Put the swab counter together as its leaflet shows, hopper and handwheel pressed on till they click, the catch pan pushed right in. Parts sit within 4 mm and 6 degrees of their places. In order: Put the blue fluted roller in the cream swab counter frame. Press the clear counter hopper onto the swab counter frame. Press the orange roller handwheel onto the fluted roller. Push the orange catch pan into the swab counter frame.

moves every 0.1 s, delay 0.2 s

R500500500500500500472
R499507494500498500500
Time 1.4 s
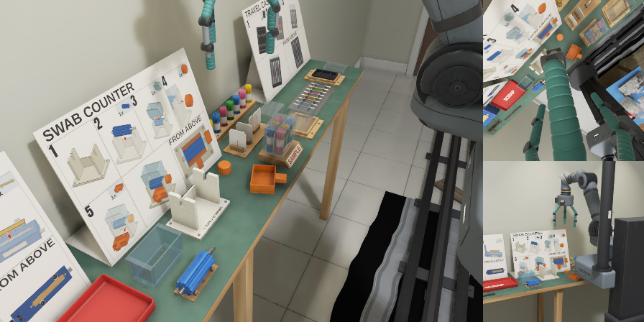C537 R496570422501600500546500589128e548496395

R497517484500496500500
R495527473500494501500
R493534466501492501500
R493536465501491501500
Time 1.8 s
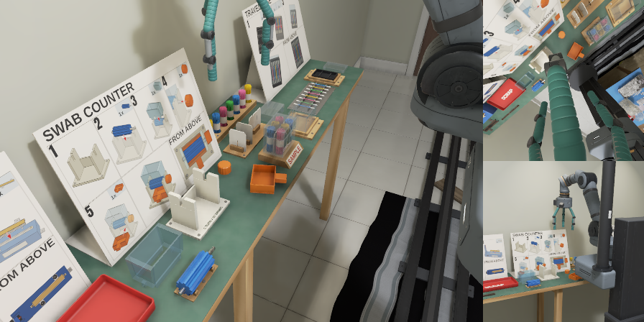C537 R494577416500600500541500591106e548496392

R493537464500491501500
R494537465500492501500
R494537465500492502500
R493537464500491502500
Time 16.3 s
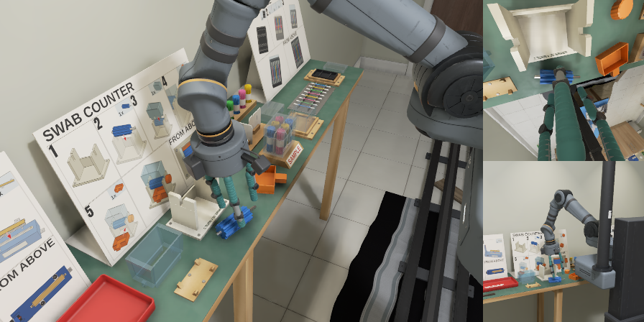C537 R499644397516598508496493600066e517519386

R501497496494516506500
R500498497496510504500
hold
hold
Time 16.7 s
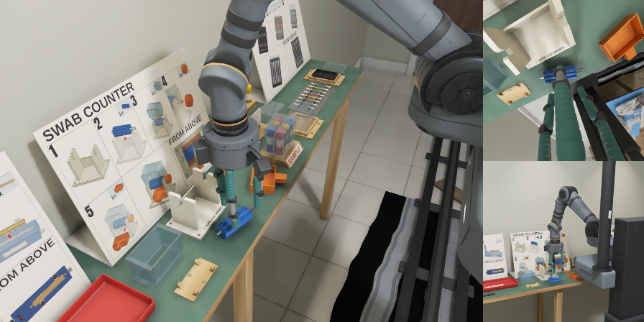C537 R499642395505600498523501597066e521515390

hold
hold
R499511500
R498521501
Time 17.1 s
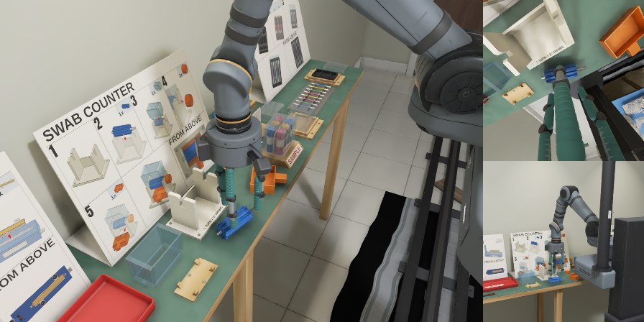C537 R499642394504600497524502597066e521515390

R497522501
R498517501
R499512500
R500508500
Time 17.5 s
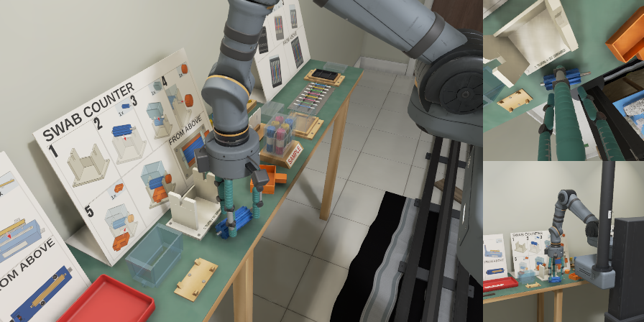C537 R498651395504600497524502597066e517522391

hold
hold
R500500500
hold
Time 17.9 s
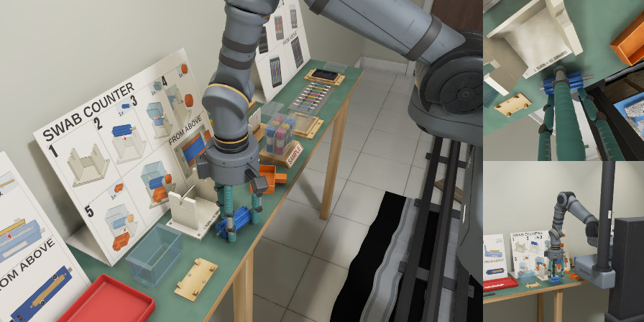C537 R498653395504600497524502597066e516524392

R500500500500500500471
hold
hold
R500500500
hold
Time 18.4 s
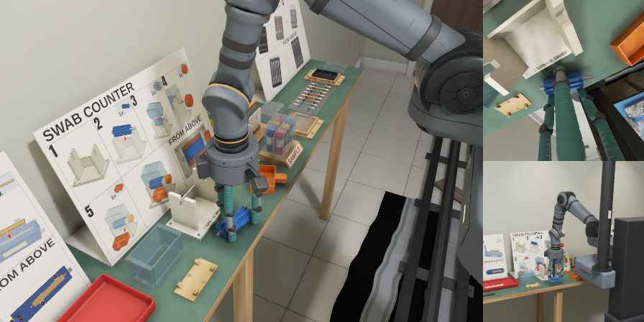C537 R498653395504600497524502597058e516524392

hold
hold
hold
R500498500
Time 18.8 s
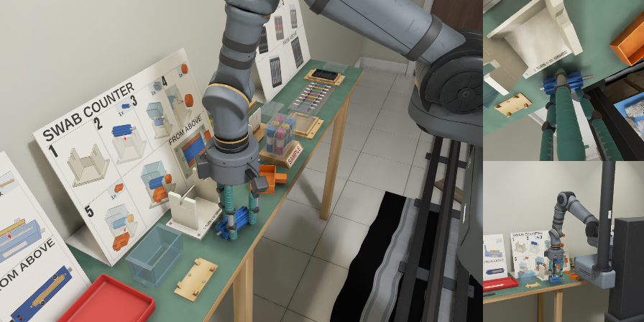C537 R498653395504600497524502597051e516524392

R500486500
R499472500
R496460502500497500500
R490455505500493501500
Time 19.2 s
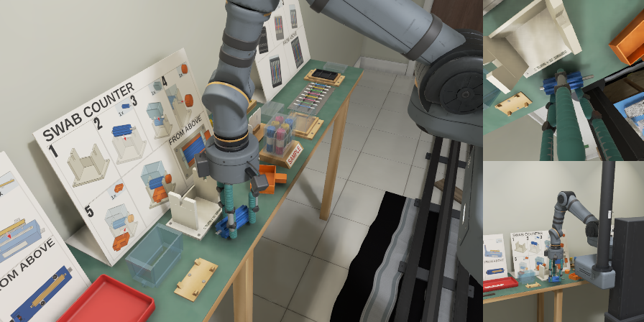C537 R498649395504600497524502597051e519519391

R479459511501489502500
R469468516502485502500
R465482518502486501500
R466493517501489501500
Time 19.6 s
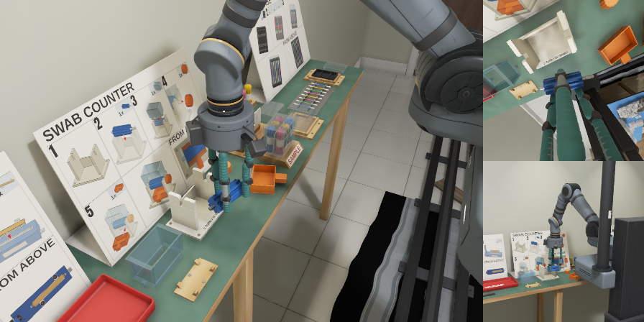C537 R491631398502600498511502599051e525511390

R471500514501492502500
R479501511501495502500
R489501506
R496500502
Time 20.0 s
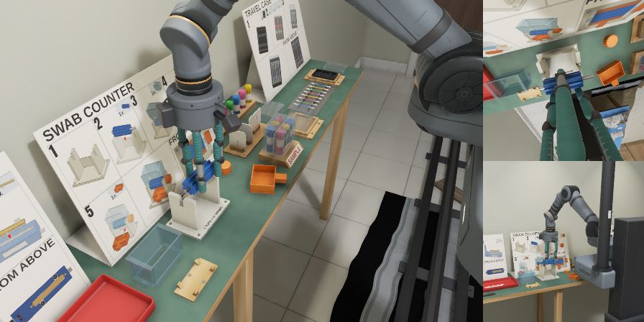C537 R478629405501600499496501600051e521517393

R499500500
hold
hold
R500505500
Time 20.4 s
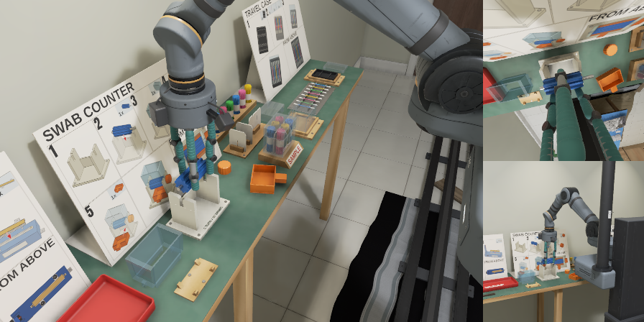C537 R476629406500600500495500600051e520518393

R500511501501499500500
R500514501
R500514500
R500514499
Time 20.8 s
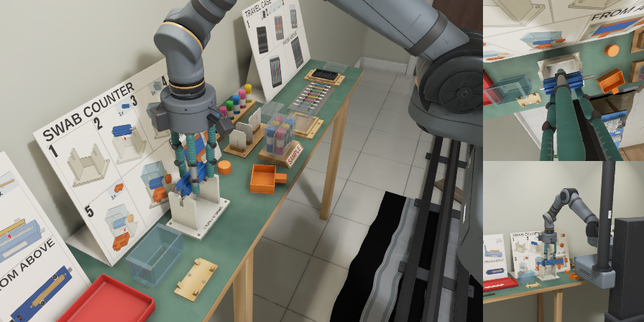C537 R476633407501600501494499600051e519520393

R500513500
R500513500
R500511501
R500506500
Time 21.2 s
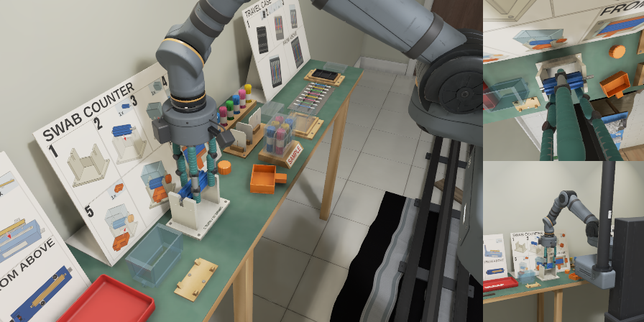C537 R477639406500600501494499600051e517523393

R500502500
hold
hold
R499501500500500499510
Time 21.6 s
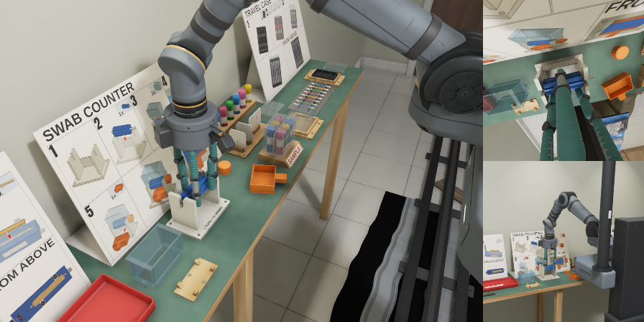C537 R477640406500600501494499600051e516524394

R499501500500500500508
hold
hold
R501495500
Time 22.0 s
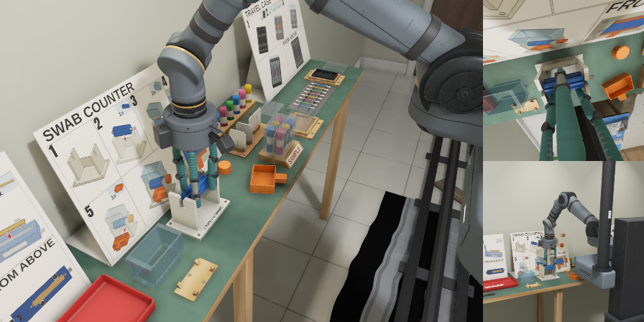C537 R476641406500600501494499600059e516524394

R501487500
R500480500
R501476500
R500480500
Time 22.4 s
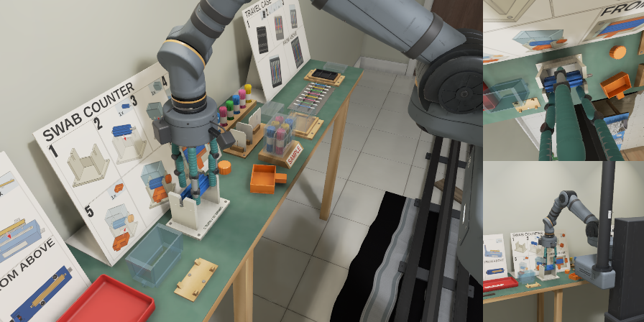C537 R476636406500600501494499600059e518521393

R500490499
hold
R500501500
hold
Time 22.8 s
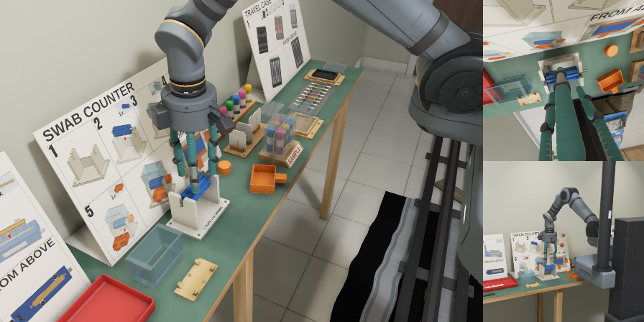C537 R477630406500600501494499600059e520518393

hold
R496502487500500500540
R491504473500500500540
R486505461500500500540
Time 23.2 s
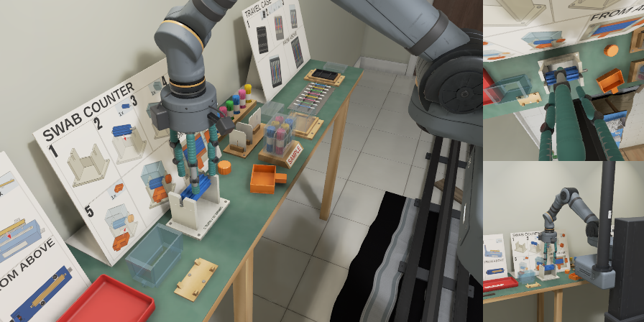C537 R476631405500600501495499600059e519518392

R484506456500500500540
R484507453
R485507454
R485506459
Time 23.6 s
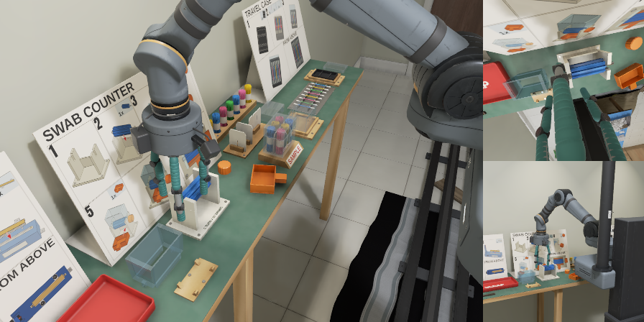C537 R469633387500600501494499600089e514521380

R487505464
R490504472499500500500
R493503479
R496501489
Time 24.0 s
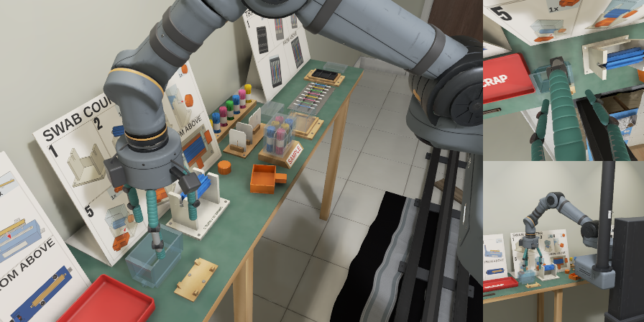C537 R463636371501600501495499600104e510525369

hold
hold
hold
hold
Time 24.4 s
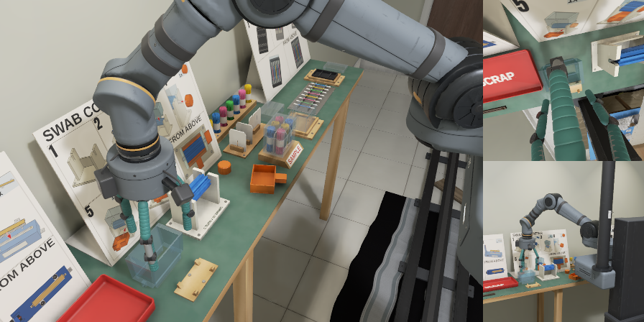C537 R462636368501600500495500600104e509526368

hold
R500510500
R500519501
R499520501
R499515501
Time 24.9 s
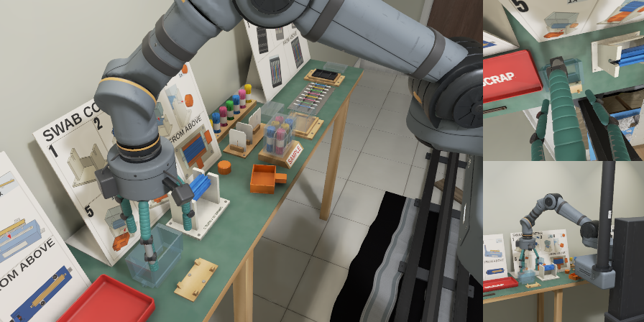C537 R463639368501600500494500600104e508528368

R500511500
R501507500
R500504500
R500501500
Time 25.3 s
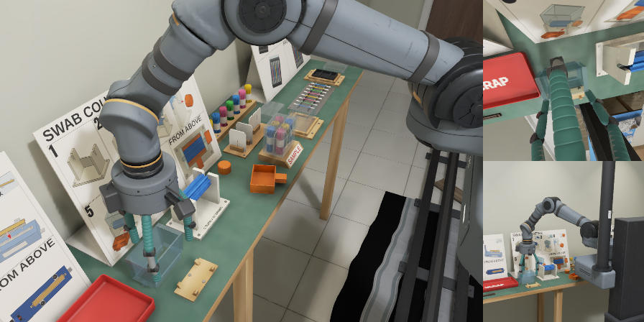C537 R462645368501600500495500600104e506532368

hold
hold
R500500500500500500463
hold
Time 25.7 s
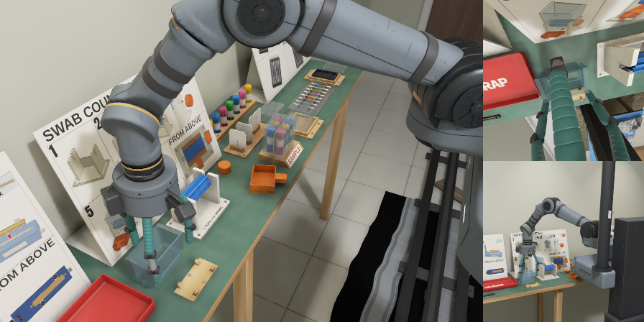C537 R462645368500600500494500600104e506532368

hold
hold
hold
hold
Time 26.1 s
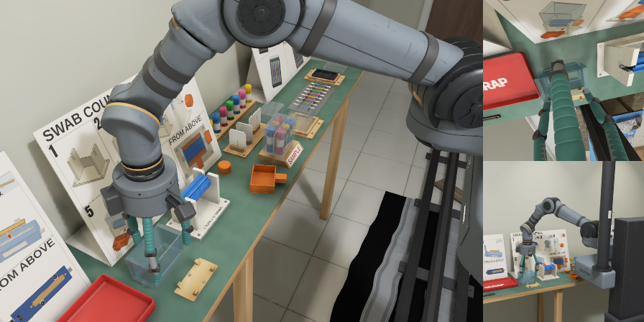C537 R462645368500600500494500600084e506532368

hold
hold
R500498500
R500484500
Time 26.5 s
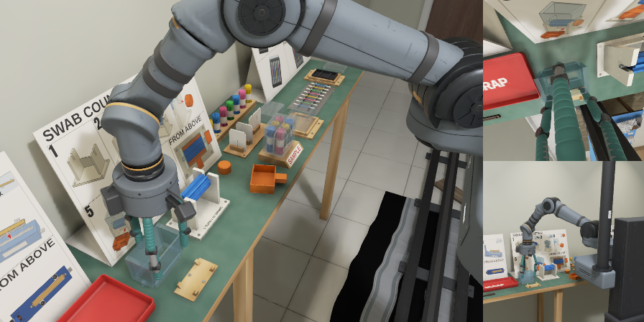C537 R462645368500600500495500600080e506532368

R501468501
R503456507
R506452515
R510457528
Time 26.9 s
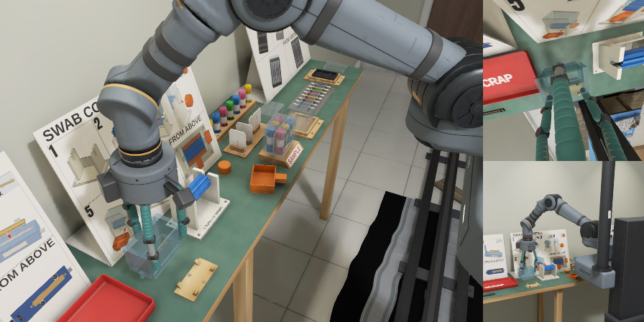C537 R463633369500600500494500600080e510524369

R514466539
R518480547
R519492551
R517500549
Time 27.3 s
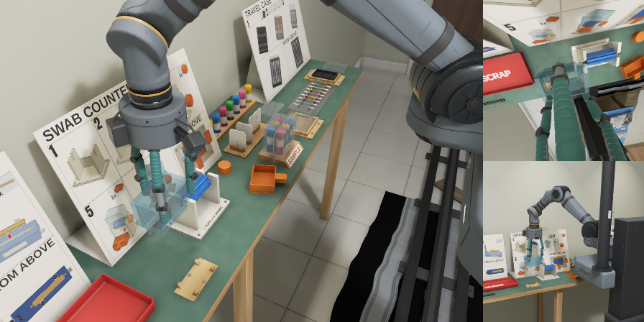C537 R469619384500600500494500600080e519514378

R515503543
R512504534
R510504525
R505502513
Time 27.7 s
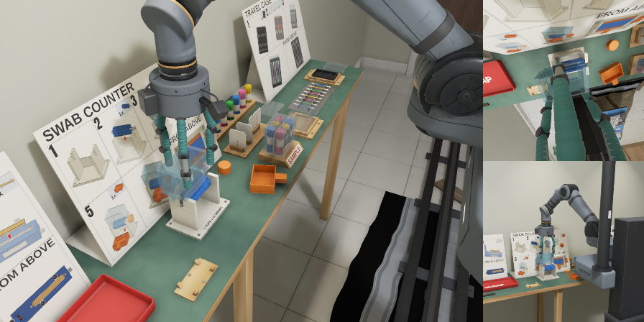C537 R476620403500600499494501600080e523513390

R501500504
hold
hold
hold
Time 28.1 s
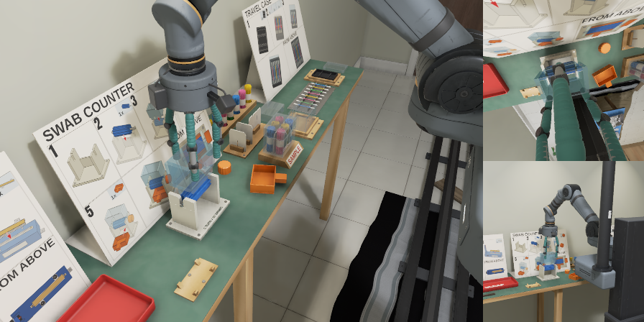C537 R477620406501600500495500600080e524513392

hold
R500501500
R500503499
R501504499500501500500
R501505499
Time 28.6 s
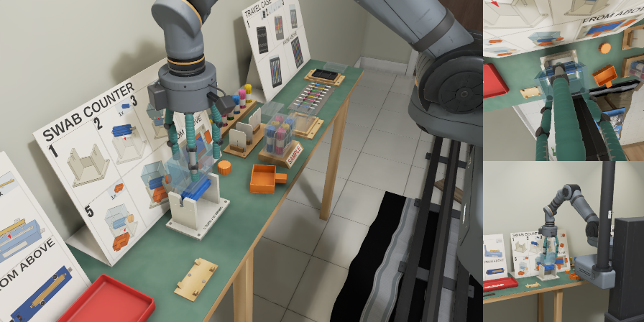C537 R477621406501600500495500600080e524513392

R500505500
R500505500
R500505500
R500505500
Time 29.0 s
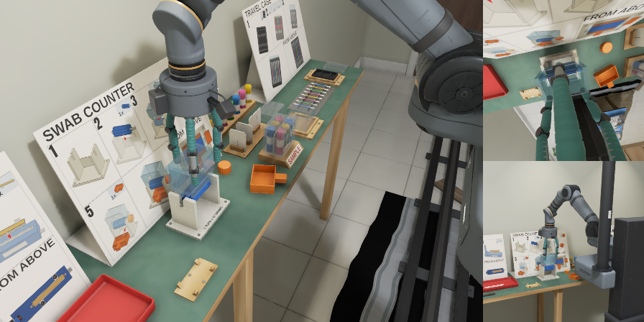C537 R477623406501600500495500600080e523514392

R500505500
R500505500
R501505500
R501504500
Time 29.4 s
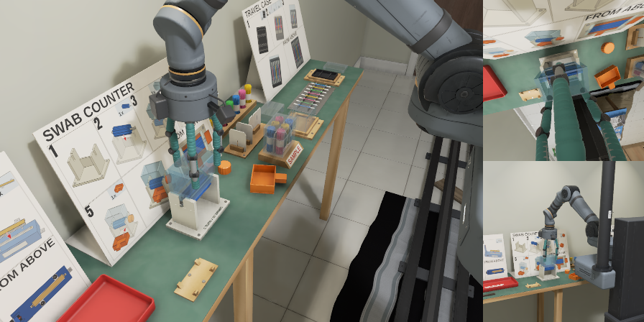C537 R477625406501600500495500600080e522515392

R500504500
R500506500
R500509500
R500511500
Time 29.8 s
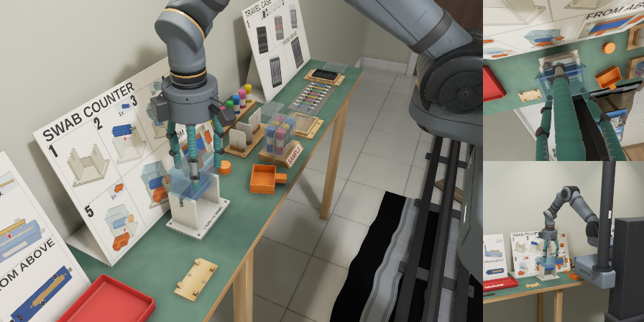C537 R477626406500600500495500600080e522516392

R499501500
R499500500
R499500500500500500500
hold
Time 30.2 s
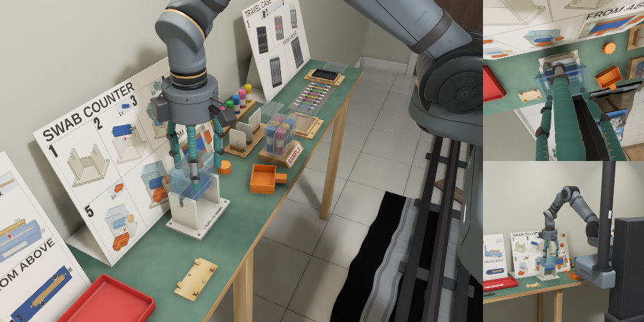C537 R477626406500600500495500600080e522515392

hold
hold
R500500500500500500516
hold
hold
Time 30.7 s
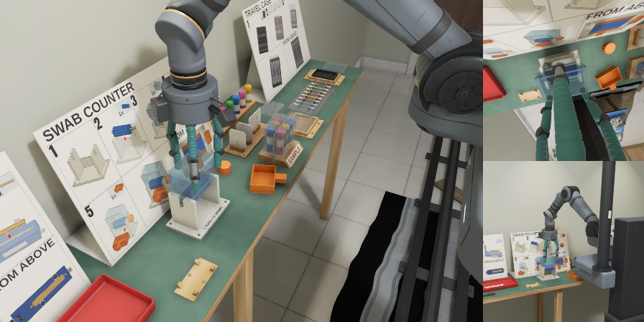C537 R477626406500600500495500600080e522516392

hold
hold
hold
R500499500
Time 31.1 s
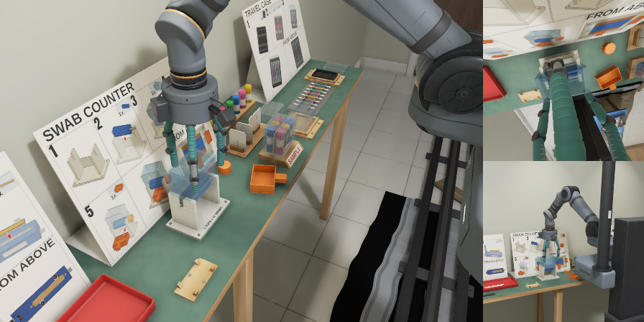C537 R477626406500600500495500600096e522515392

R500493500
R501486500
R501481500
R502480500
R501487500
